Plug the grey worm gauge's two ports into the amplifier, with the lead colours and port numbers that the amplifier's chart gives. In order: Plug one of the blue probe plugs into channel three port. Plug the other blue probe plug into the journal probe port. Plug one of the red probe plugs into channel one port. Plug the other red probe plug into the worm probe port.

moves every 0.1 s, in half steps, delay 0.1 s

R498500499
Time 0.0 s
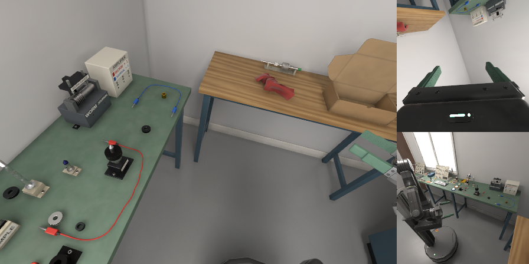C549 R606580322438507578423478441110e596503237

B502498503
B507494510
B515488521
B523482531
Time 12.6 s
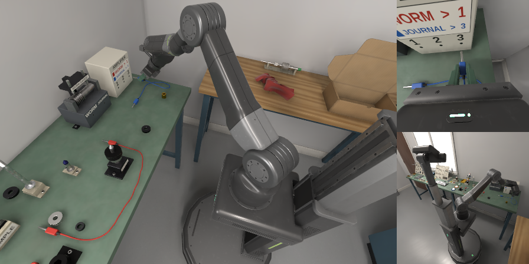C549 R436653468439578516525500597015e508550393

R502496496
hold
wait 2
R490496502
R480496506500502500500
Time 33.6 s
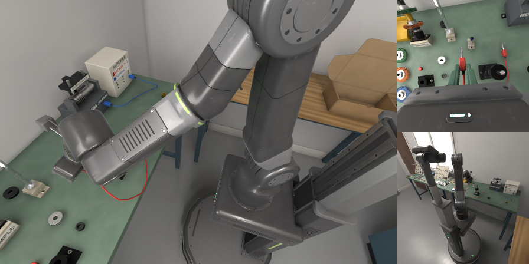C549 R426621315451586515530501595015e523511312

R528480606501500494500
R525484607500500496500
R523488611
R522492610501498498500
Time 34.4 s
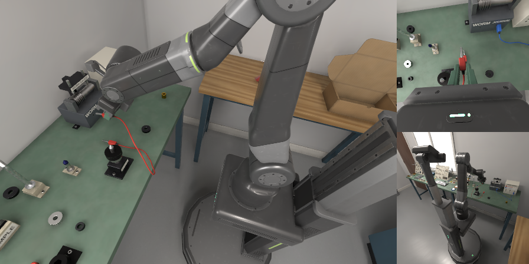C549 R437616365456589513528500596015e530508327

R512516608500500500500
R512520608
R509524609501498503500
R508528606503498503500
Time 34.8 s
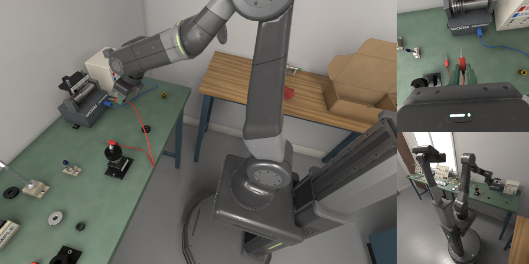C549 R439621389456589512528501596015e525511337

R505534603503500503500
R501538601502500505500
R500544600502500505500
R499548598503498508500
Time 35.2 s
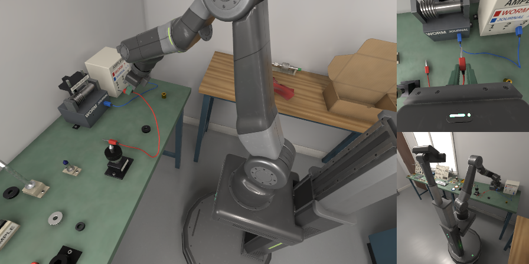C549 R439629412453587513527501596015e518517351

R494552593504498511500
R492556588504500511500
R488560576504500511500
R487560560504500511500
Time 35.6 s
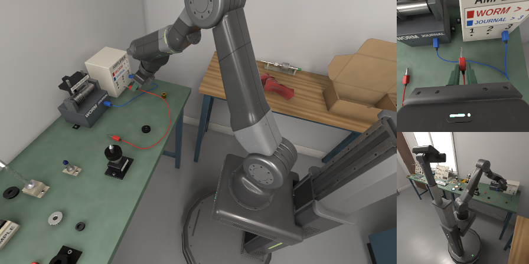C549 R438641432447584514526500597015e511527367

R487554540502500510500
R488544523501498507500
R486522511
R484504506
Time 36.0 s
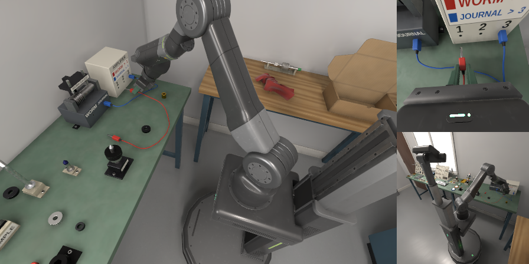C549 R435653441442580515525500597015e506537378

R487498501
R492498499
R496498498
hold
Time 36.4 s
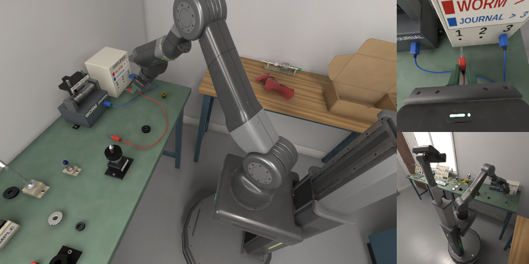C549 R432653442442580515525500597015e504539378

hold
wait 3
R501498494
hold
hold
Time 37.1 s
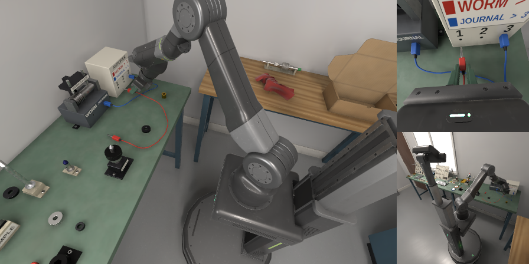C549 R432653441442580515525500597015e504539378

hold
R490496498502502501500
R480496500502504501500
R478498501
